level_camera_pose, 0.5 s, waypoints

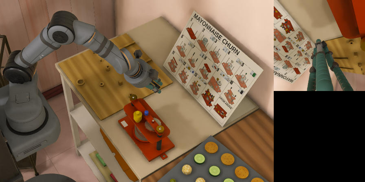R 87 1319 1112, 45 84 31, -60 54 -59, 23. Base. Camera 2265, 0 77 64, 100 0 0
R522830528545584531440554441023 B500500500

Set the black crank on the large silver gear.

R519816502578536552473593475014
